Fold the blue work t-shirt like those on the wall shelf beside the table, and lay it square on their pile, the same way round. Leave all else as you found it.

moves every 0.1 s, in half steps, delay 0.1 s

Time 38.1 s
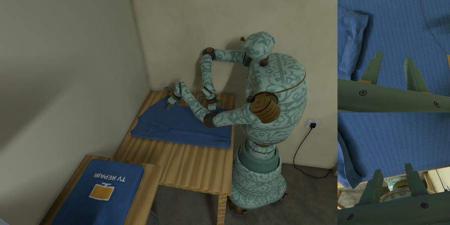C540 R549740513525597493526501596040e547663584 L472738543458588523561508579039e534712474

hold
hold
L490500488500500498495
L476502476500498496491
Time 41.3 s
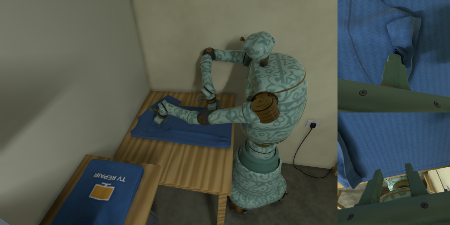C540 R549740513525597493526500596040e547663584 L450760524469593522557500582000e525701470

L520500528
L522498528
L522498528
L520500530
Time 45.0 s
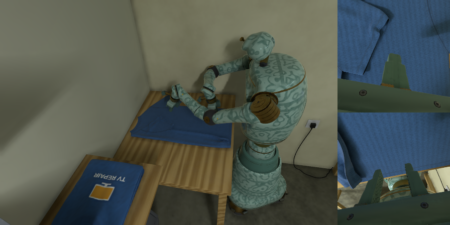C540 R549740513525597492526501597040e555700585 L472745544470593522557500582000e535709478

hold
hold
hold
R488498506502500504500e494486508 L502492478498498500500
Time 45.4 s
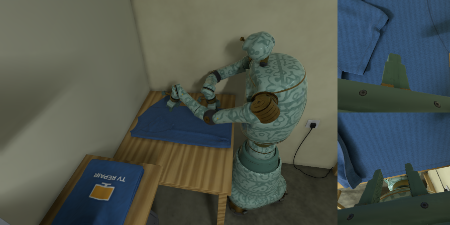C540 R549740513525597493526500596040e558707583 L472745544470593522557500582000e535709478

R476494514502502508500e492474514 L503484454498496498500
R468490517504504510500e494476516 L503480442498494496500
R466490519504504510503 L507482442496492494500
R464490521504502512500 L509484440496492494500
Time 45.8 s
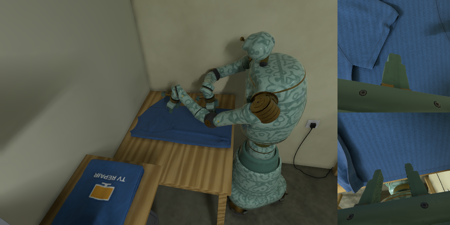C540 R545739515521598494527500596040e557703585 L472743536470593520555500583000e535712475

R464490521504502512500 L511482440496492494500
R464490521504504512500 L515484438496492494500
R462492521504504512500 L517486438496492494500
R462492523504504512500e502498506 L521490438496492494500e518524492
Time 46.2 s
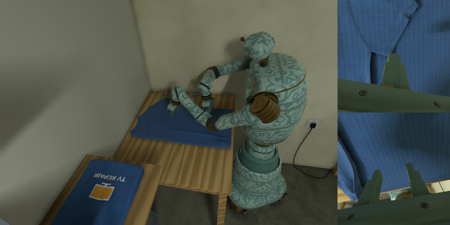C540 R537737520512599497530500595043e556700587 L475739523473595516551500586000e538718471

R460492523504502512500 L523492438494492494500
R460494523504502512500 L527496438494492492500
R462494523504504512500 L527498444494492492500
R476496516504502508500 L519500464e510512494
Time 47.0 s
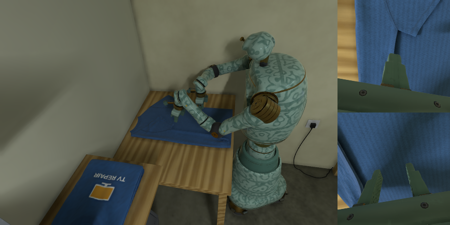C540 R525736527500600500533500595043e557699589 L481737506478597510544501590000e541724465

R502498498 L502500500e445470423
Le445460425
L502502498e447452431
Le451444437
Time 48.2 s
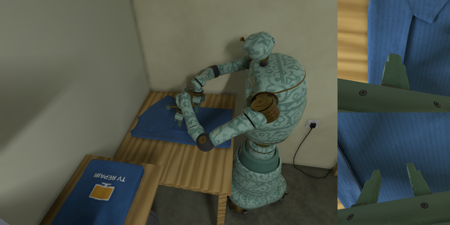C540 R518735531494600503535500594046e557700589 L489738495484598507540500592000e519702426

R458500527504502510500 L559502447494492488500
R458498527504502510500 L561502455494492488500
R458498527504502510500 L563504465494494488500
R458500527504502508500 L564504471496496488500e508494472
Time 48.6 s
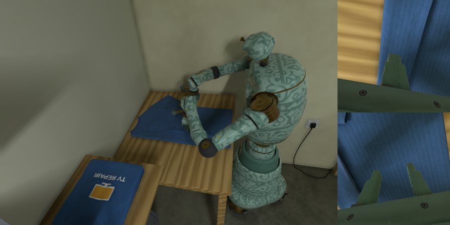C540 R507735537487599505536500593046e558702589 L502739483492600502534500594000e521698412

R458500525504504508500 L564506477496496488500e508498478
R458498525504504510500 L564508479496496488500e508498480
R460498525504502510500 L564508481496496488500e506496482
R460500527504502508500 L564510481496496488500e508498482
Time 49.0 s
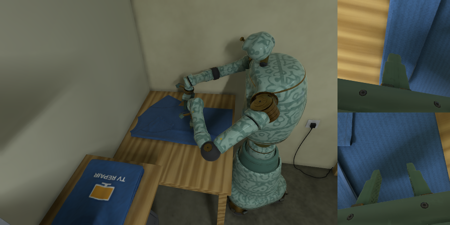C540 R499735542482598508538500592046e558703587 L513740479499600500531500595000e523698409

R462500525504502508500 L564512483496498488500e508502484
R462498525504502508500 L562512481496498488500e510504484
R464498525502502508500 L562512481496498488500
R464498525502502508500e498506492 L562514483498498490500
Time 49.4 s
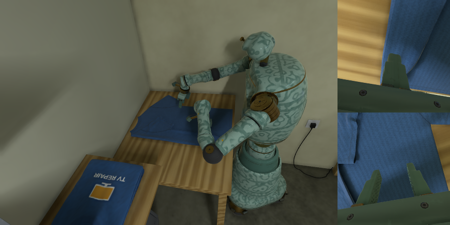C540 R491735548477597511540499592046e557704586 L527743475508600497529500596000e525698405

R466500523504502508500 L560514485498496490500
R466500521504502508500 L558514483496496490500
R466496521504502508500 L556514483496498490500
R470498522502502508500 L556516485498498490500
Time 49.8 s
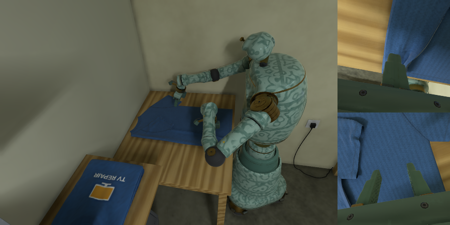C540 R483735553472595513541499591046e557704584 L539745471515599496527500596000e527700402

R478498516502502506500 L542510489
R490498508 L522504494498500496500e508510498
R498498502 Le502506502
hold
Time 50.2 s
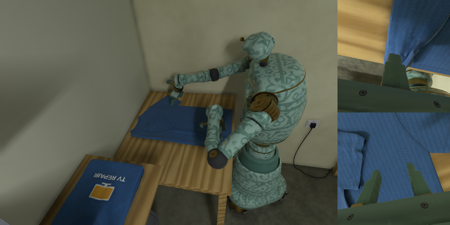C540 R478735556469594515542500591046e556703583 L548748469520598494526500597000e529702401

hold
L508506498500500498500
L514512496500500494500
L514516494498500492500
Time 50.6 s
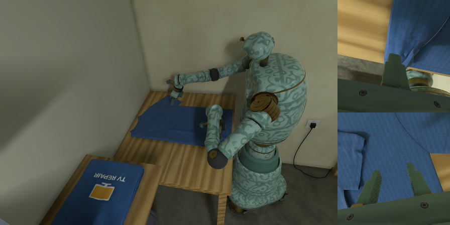C540 R478735556469594515542500591046e556703584 L548748469520598494526500596000e529702401

L512516494498498492500
L512518496498498490500
L512520496498500490500
L510522498
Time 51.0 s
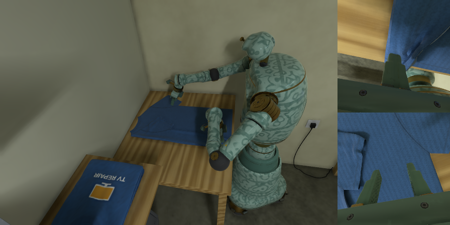C540 R478735556469594515542500591046e556703584 L551752468527596493525500597000e531705400

L510522502500500498500
L510522508500500498500
L508520512
L506512518
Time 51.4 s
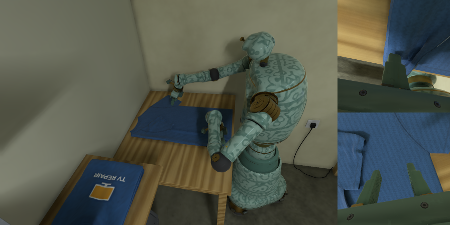C540 R478735556469594515542500591046e556703584 L553757468530595492526500597000e533708400

L508506524
L510504530
L509502532e493518536
L509500534
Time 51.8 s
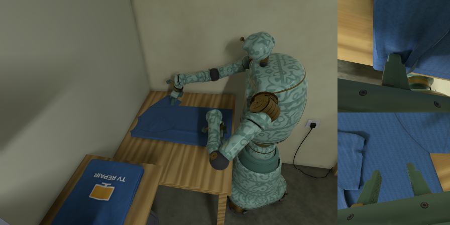C540 R478735556469594515542500591046e556703584 L555759473530595492526500597000e532711406

L509502534
L509502532
L509500532
L509500532
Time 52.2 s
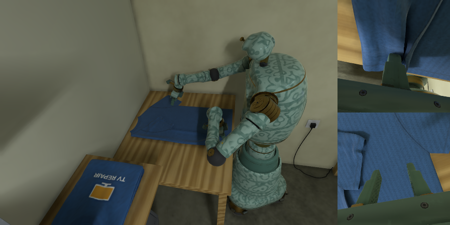C540 R478735556469594515542500591046e556703584 L556760480530595492526500597000e530713413

L509500532
L509500532
L509500534500500498500
L509500534498500494500e497510538
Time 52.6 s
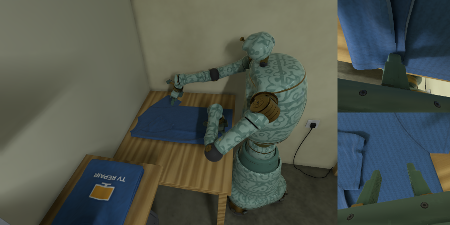C540 R478735556469594515542500591046e556703584 L558760487530595492526500597000e528714421

L509498534498500494500e499510538
L509498534498500494500
L509498532500500496510
L508498530500500496507
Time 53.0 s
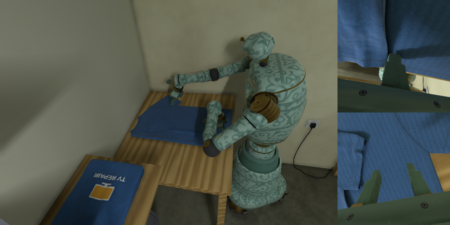C540 R478735556469594515542500591046e556703584 L560760494534594491526500597000e527716429

L506496530500500498507
L502490530500500502500
L498486528502500504504
L494480526
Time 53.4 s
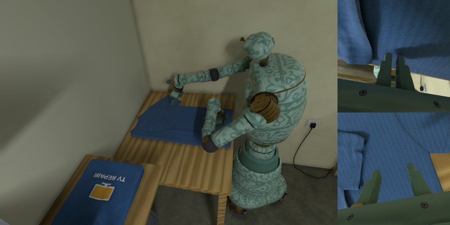C540 R478735556469594515542500591046e556703584 L561759501535593490526500597009e526715436

L492478526502500502505
L490474526500500504500e492486528
L492474526500500504505e492484528
L492474526502500504500
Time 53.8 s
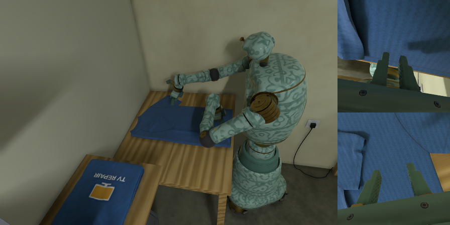C540 R478735556469594515542500591046e556703584 L559754507533594491526500597023e524711443

L492476526502500502505
L494480526502500502500
L498482526500500504504
L502486526500500504500
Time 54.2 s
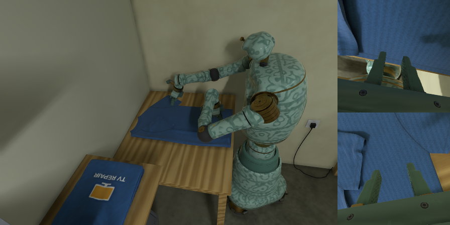C540 R478735556469594515542500591046e556703583 L558749513531595492526500597032e522707449

L504490526502500504503
L506494524502500506500
L508496524502500508504e506500526
L508496526502500506500
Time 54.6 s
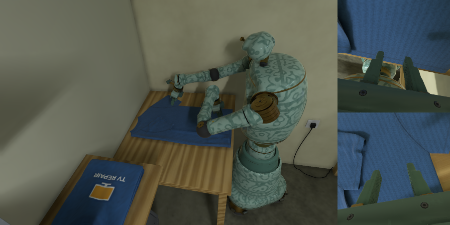C540 R478735556469594515542500591046e556703583 L558747518528596492526500597035e522706453

L508496526502500506503
L508496526502500506500
L508496526502498506503
L508498526502500506500
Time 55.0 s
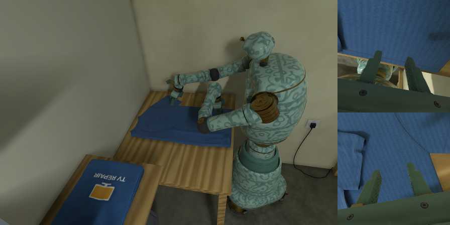C540 R478735556469594515542500591046e556703583 L560747524523597493526500597045e523705461

L508498524504500506500
L506498514502500504500
hold
hold
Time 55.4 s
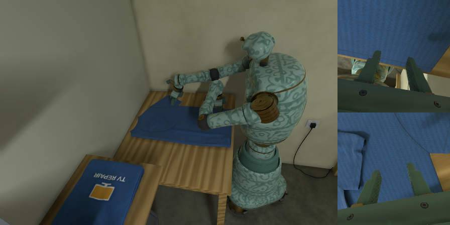C540 R478735556469594515542500591046e556703583 L561746528520598495526500597045e524704464

hold
hold
R494500518500504502500 L504500510
R487502536502506502500 L510500520502500502500e512506520
R483504546502508504500 L512502526e514506526
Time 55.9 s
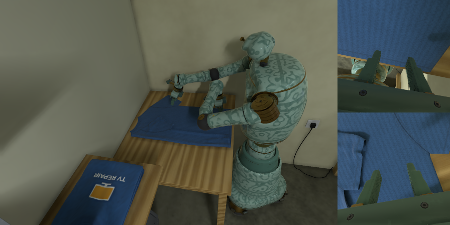C540 R478735558469594515543500590046e556703584 L561746528520598495526500597045e524704465

R483506548502508504500 L512502526500500504500e514504526
R483508550502510504500 L512502526500500504500
R485510552502510504500 L514504526502500504500
R485514552502510504500 L516506526
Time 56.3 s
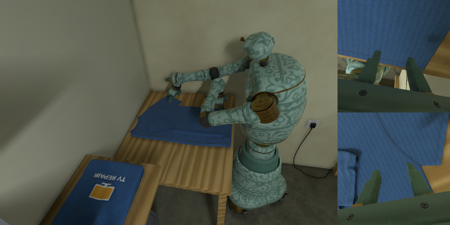C540 R473737569468593519550500587046e557702587 L564747535518598495526500597045e528705472

R487516552502510504500 L514506526502500504500
R489518552502510504500 L514506524
R491520550504510504500 L514506522502500504500
R491520548504510504500 L514508520
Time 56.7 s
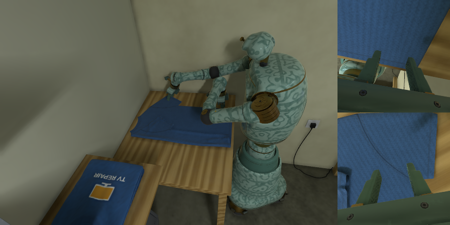C540 R471741580467592522556500583046e558702589 L567749540515599496526500597045e531705477

R493522548502510504500 L516510518502500504500
R497524546502510504500 L514512516
R499526546502512502500 L514512516502500502500
R499530542500510502500 L512516514502500502500e520516510
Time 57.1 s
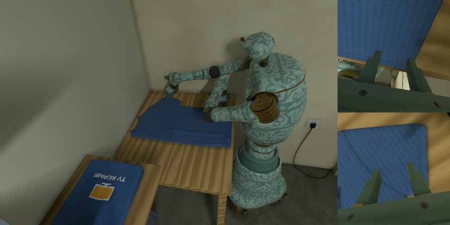C540 R469745589467591526561500579046e559702590 L569751544513599497526500597045e534706480

R499532540500510502500 L512518512500500504500e520518510
R501536538502510502500 L514520510
R501536536502508500500 L512522508502500502500
R501534532502508500500 L512522506502500502500
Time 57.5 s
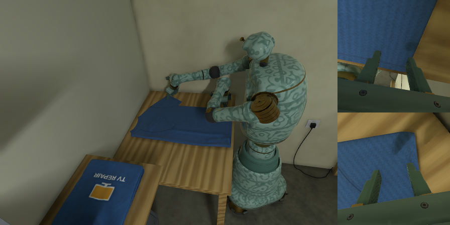C540 R469752598468590529567500574046e559703591 L572755546511599497526500597045e537709482

R504530526500508502500 L508522504
R504518516 L506512504
R502506508
hold
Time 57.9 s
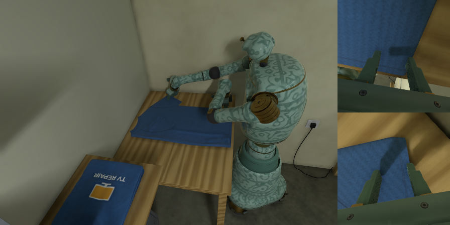C540 R470759604469590531571500571046e559704590 L574759548511599497526500597045e540711483

L500500498
hold
hold
R500498498
R498498498
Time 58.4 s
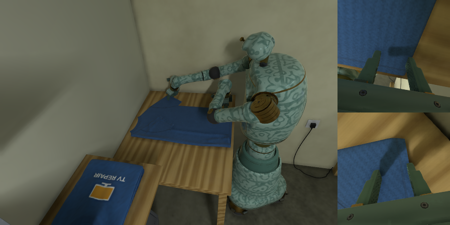C540 R469759604469590531571501571046e559704590 L574759548511599497526500597045e540711483

hold
hold
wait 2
R500502500 L502502500
R500504502 L502504500
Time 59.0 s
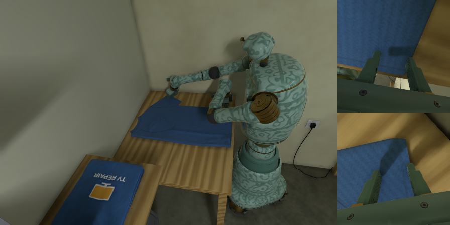C540 R469759604469590531571501571046e559703589 L573759548511599497526500597045e540711483

R500504502 L502506500
R498504502 L500506500
R498504500500500500497 L500504498
R498504500 L502504498
